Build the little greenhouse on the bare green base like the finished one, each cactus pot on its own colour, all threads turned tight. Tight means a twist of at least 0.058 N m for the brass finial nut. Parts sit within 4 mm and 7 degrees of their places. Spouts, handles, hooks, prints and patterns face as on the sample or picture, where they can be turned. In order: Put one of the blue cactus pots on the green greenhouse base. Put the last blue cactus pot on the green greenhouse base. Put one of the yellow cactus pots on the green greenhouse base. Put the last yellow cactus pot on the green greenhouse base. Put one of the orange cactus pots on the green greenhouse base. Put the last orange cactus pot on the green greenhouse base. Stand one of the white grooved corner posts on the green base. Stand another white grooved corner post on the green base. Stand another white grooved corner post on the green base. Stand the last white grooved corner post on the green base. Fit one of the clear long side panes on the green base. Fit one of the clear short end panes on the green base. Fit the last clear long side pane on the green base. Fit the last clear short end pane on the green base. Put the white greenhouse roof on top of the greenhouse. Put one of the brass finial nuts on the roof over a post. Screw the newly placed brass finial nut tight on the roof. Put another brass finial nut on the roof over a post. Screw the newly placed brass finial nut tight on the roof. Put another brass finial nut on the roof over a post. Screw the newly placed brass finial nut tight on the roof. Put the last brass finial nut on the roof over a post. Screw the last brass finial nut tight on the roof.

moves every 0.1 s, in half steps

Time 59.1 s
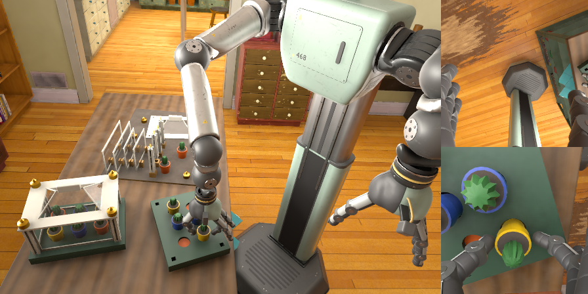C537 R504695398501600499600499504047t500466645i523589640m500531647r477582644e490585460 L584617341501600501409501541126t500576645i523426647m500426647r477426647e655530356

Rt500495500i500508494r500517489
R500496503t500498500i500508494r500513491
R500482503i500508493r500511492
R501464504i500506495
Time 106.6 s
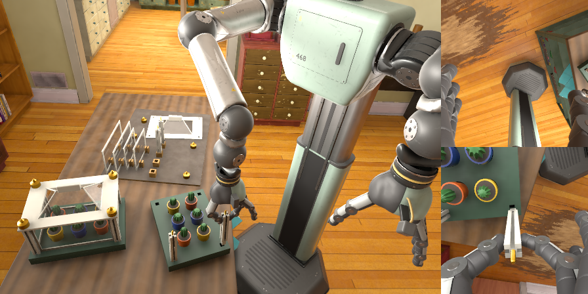C537 R519670390504600500593496536012t500483644i523577646m500512645r477576645e494565454 L584617341501600501409501541126t500576645i523426647m500426647r477426647e655531356

R498498504
hold
hold
hold
R502502506498502501500
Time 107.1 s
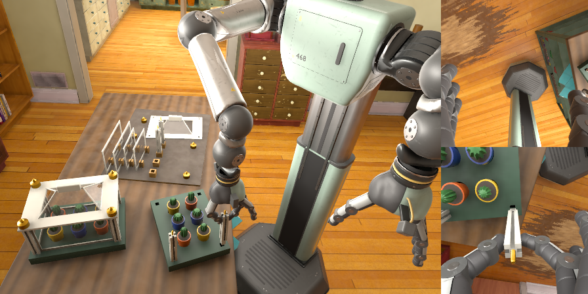C537 R519670390504600500593497536012t500483644i523577646m500512645r477576645e494565454 L584617341501600501409501541126t500576645i523426647m500426647r477426647e655531356

R503504508500504503500
R502506509500504503500
R502506506500504503500
R501508504
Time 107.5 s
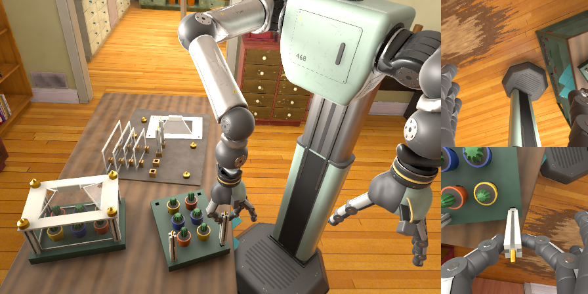C537 R519672391502600499594499533012t500483644i523577646m500512645r477576645e494566454 L584617341501600501409501541126t500576645i523426647m500426647r477426647e655531356

R500508503
R500506503
R501506504
hold
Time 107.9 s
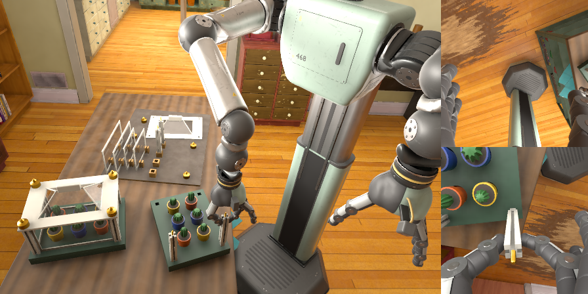C537 R519673391502600499594499533012t500483644i523577646m500512645r477576645e494567453 L584617341501600501409501541126t500576645i523426647m500426647r477426647e655531356

hold
R500508503t500520490i500501499m500472484r500501500
R500516503t500514494i500499500m500479490
R501520504t500517492i500500499m500475487
R499524506499502498500t500520490m500470483
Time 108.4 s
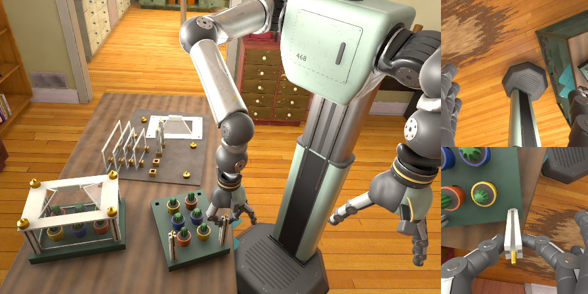C537 R519675391502600499594499533011t500484643i523576645m500512645r477578645e494568453 L585617341501600501409501541126t500576645i523426647m500426647r477426647e655531356

R499528506t500524487i500501500m500465478
R498528504t500526486m500461474
R500526503t500529483m500458469
R501524504t500530482m500456467
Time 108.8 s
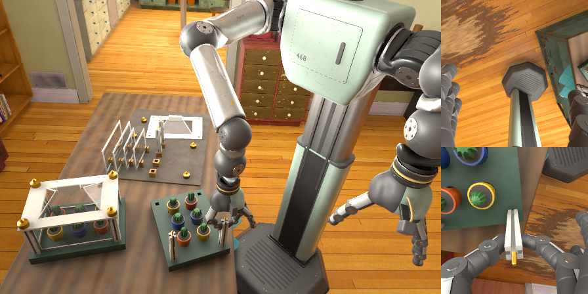C537 R519679391502600499595498532010t500485643i523578645m500512644r477577645e495571453 L584617341501600501409501541126t500576645i523426647m500426647r477426647e654531356

hold
hold
R501518504
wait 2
R501512504500502500500
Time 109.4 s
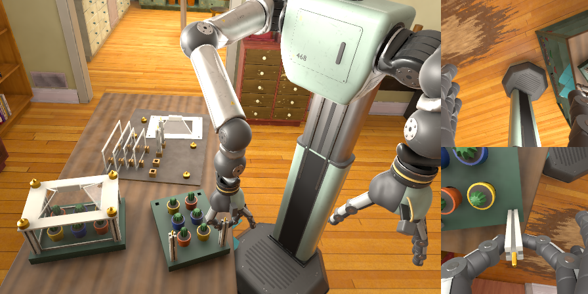C537 R519679391502600498595498532010t500485642i523578645m500512644r477577645e495571453 L585617341501600501409501541126t500576645i523426647m500426647r477426647e654531356

R499506506499502498500
R499502506499502498500
R500500503
R500498503
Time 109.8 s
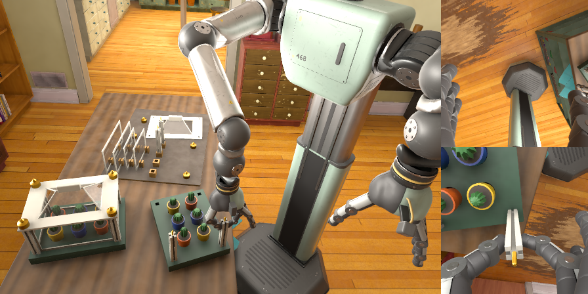C537 R519679391503600498595498531010t500485642i523578645m500512644r477577645e494571454 L584617341501600501409501541126t500576645i523426647m500426647r477426647e655531356

Rt500523488m500464478
R501498504t500508497m500486495
Rt500500499m500499500
Rt500500499m500501500
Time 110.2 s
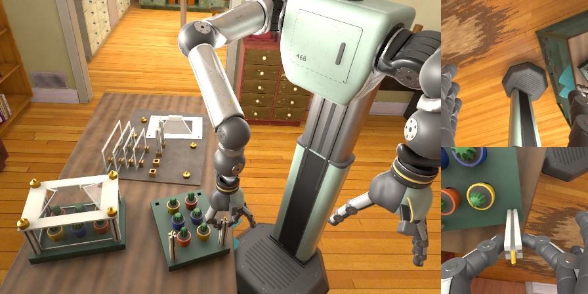C537 R519678391503600498595498531014t500482643i523578645m500513645r477577645e494571454 L585617341501600501409501541126t500576645i523426647m500426647r477426647e655531356

Rt500500499
hold
Rt500498500m500502499
Rt500494501i500508496m500507500r500508496
Rt500492502i500514492m500509501r500514492
Ri500514492r500514492
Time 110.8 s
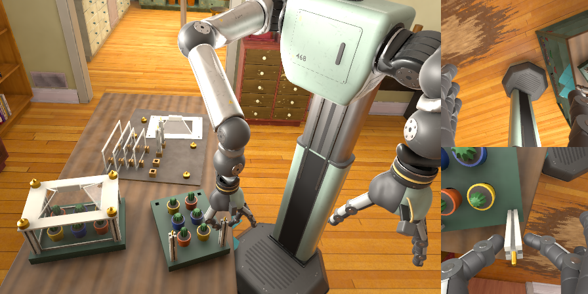C537 R519678391503600498595498531022t500479643i523581644m500518645r477581643e494571454 L584617341501600501409501541126t500576645i523426647m500426647r477426647e655531356

Rt500497501i500513491m500504501r500513492
Rt500499501i500511492r500510494
R501496502i500509493m500501501r500508494
Ri500506495r500506495
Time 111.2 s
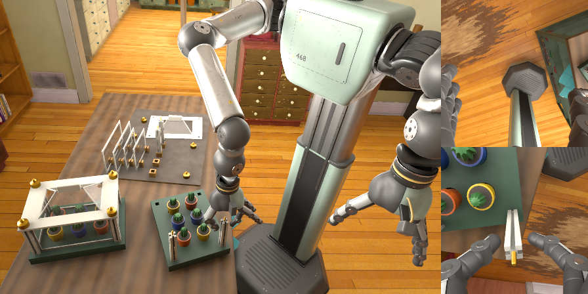C537 R519678391503600498595498531032t500474645i523599632m500524646r477598633e494571454 L584617341501600501409501541126t500576645i523426647m500426647r477426647e655531356

Ri500504497
hold
hold
R501482504r500501499e502486499
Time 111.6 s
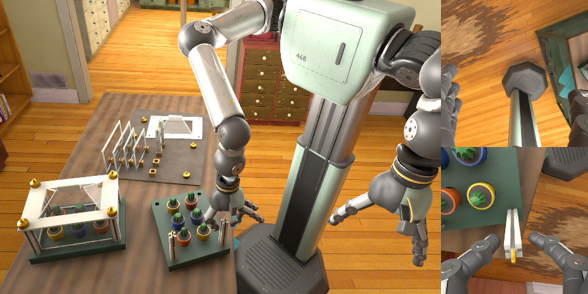C537 R519678391503600498595498531032t500474645i523603629m500524647r477602630e494571454 L584617341501600501409501541126t500576645i523426647m500426647r477426647e655531356

R498462507e495474504
R490446520500502500500e481464518 Le494498499
R481442538500506500500e465464533
R464456564500508500500e448468554
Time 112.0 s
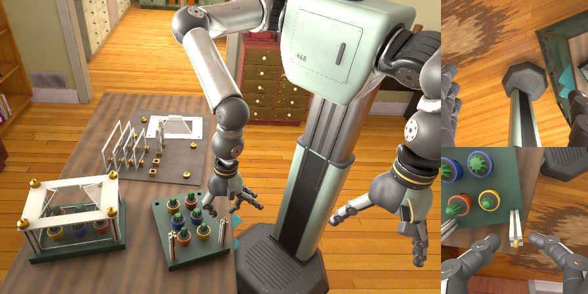C537 R516667396503600497596498528032t500474645i523603629m500524647r477602629e489563458 L585617341501600501409501541126t500576645i523426647m500426647r477426647e655531356

R450474585500508500500e440476570
R443488596500508500500
R441492597500510500500
R446492593500510500500
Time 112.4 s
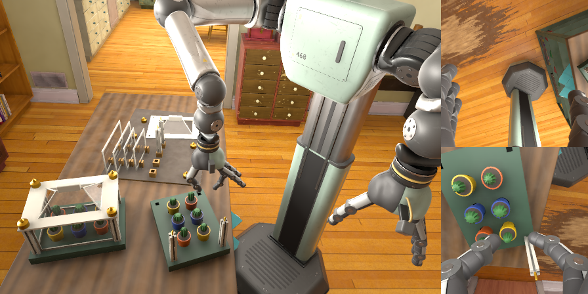C537 R503664416502600497598499522032t500474645i523603629m500524647r477603629e476559476 L584617341501600501409501541126t500576645i523426647m500426647r477426647e655530356

R446494593501508502500
R446494593503508500500e465488588
R446494593502510499500e472484591
R444494597500510500500e475492598
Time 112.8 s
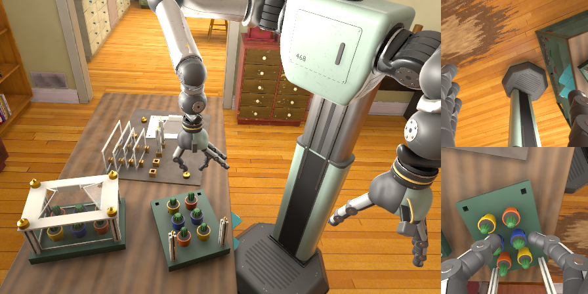C537 R491663436502600497599499515032t500474645i523603629m500524647r477603629e468557496 L585617341501600501409501541126t500576645i523426647m500426647r477426647e655531356

R444494597501508502500e481496596
R445496595501508502500e489498595
R445498595501510502500e494500599
R446498593502510499500e500502600
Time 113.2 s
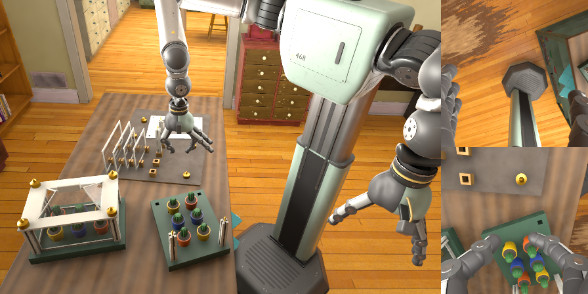C537 R480662454501600497600500509032t500474645i523603629m500524647r477603629e465556519 L584617341501600501409501541126t500576645i523426647m500426647r477426647e655531356

R446498593502508499500e507502596
R446498593501508502500e513504597
R446498593501510502500e518506590
R446500593501510502500
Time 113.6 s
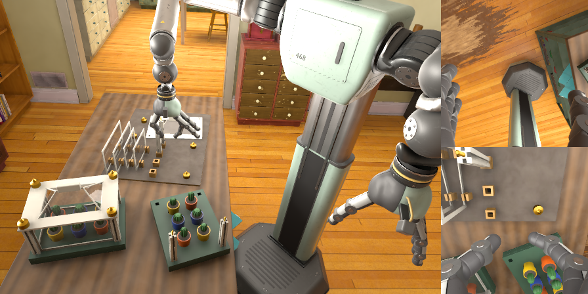C537 R466662477500600498600500501032t500474645i523603629m500524647r477603629e467557541 L584617341501600501409501541126t500576645i523426647m500426647r477426647e655531356

R447502590501510502500
R453504580501508502500e526524571
R457504572501506502500e524522560
R467506559501506502500e519516541
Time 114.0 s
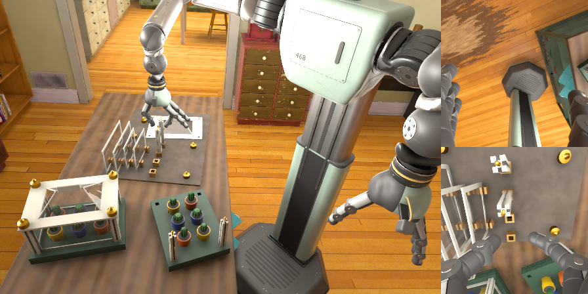C537 R456663494500600498600500496032t500474645i523603629m500524647r477603629e473561558 L584616342501600501409501541126t500576645i523426647m500426647r477426647e655531356

R476506544
R487510526500502500500
R495512509500502500500
hold
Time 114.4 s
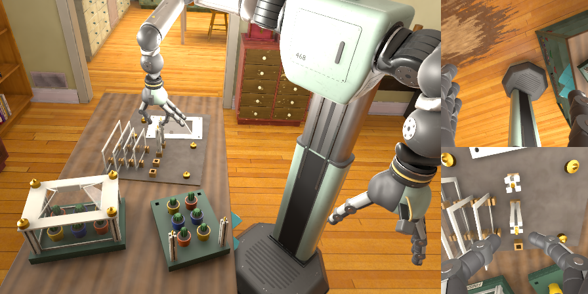C537 R453666498500600498600500494032t500474645i523603629m500524647r477603629e476563563 L584617342501600501409501541126t500576645i523426647m500426647r477426647e655531356

hold
R503498500
hold
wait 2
R503500500
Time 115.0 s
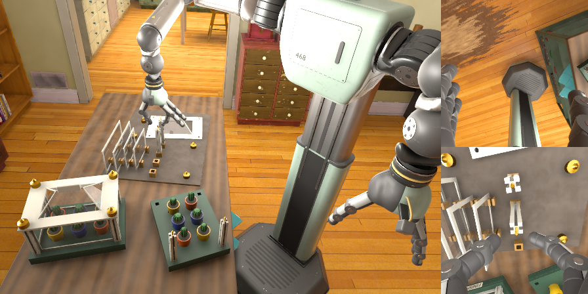C537 R453666498499600498600501494032t500474645i523603629m500524647r477603629e475563562 L584617342501600501409501541126t500576645i523426647m500426647r477426647e655531356

R504500499
hold
hold
hold
R504506502
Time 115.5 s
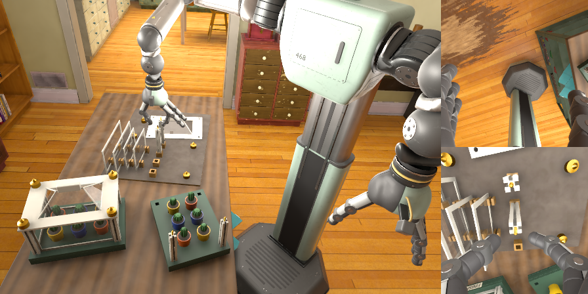C537 R453666498499600498600501494032t500474645i523603629m500524647r477603629e475563562 L584617341501600501409501541126t500576645i523426647m500426647r477426647e655531356

R505518503500498500500
R505530503
R504536502501498502500e492516486
R503534500e492516486
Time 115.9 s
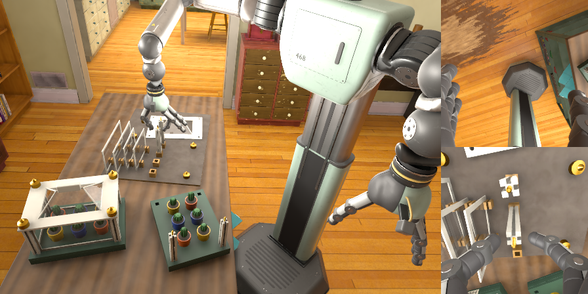C537 R454672498499600499600501495032t500474645i523603629m500524647r477603629e475565561 L584617342501600501409501541126t500576645i523426647m500426647r477426647e655531356

R504530502t500502500m500498500
R503520500t500503499m500495499
R501512502t500510497i500498502m500484495r500496504
R501504502t500501500i500500499m500498500r500500501
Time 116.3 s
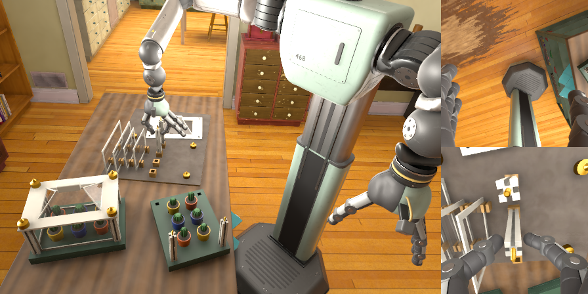C537 R454677498499600499600501495018t500479644i523602630m500515644r477601630e474567559 L584617341501600501409501541126t500576645i523426647m500426647r477426647e655531356

Rm500503501
Rr500501499
Rt500501501m500498501
Rt500504501
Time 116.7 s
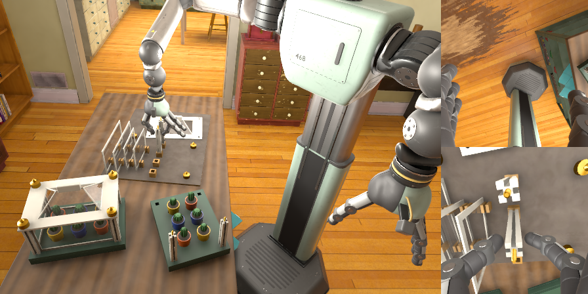C537 R454678498499600499600501495025t500477645i523599633m500520646r477601631e474567559 L584617341501600501409501541126t500576645i523426647m500426647r477426647e655531356

Rt500504500r500502498
Rt500505500i500504496m500495500
Rt500505500m500495500
Rt500505500m500495500
Rt500507498i500504497m500489496r500502498
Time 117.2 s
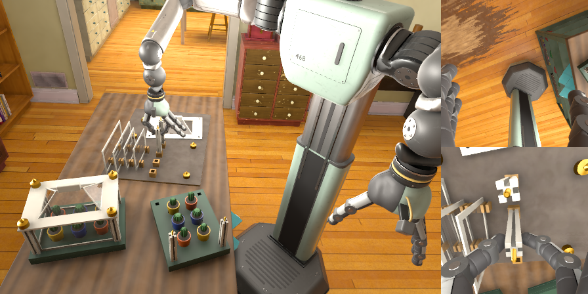C537 R454677498499600499600501495015t500482645i523598633m500515647r477600631e474567559 L584617341501600501409501541126t500576645i523426647m500426647r477426647e655531356

Rt500520490i500501499m500469482r500499501
Rt500531481i500498502m500455466r500496503
Rt500534478i500494505m500452461r500494505
Rt500534478i500494505r500493505
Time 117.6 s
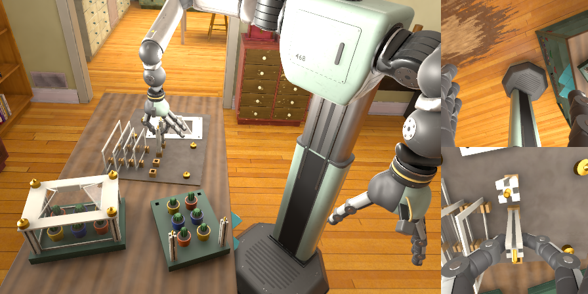C537 R454678498499600499600501495010t500485644i523598634m500513646r477597634e474567559 L584617341501600501409501541126t500576645i523426647m500426647r477426647e655531356

Rt500533479i500494505r500494505
Ri500494504r500494504
Rr500494504
Ri500497502m500452462
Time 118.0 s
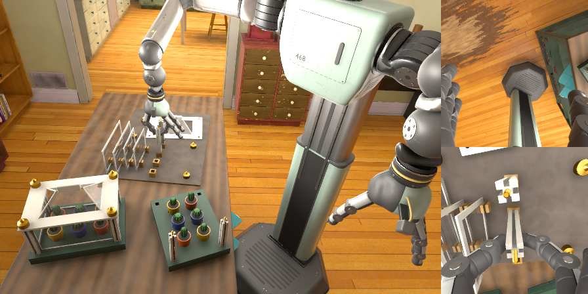C537 R454678498499600499600501495010t500485644i523590639m500513646r477589640e474567559 L584617341501600501409501541126t500576645i523426647m500426647r477426647e655531356

R501492502i500495503r500496503
R501476502
R503460490500498500500
R506450472500496500500i500497501r500502498
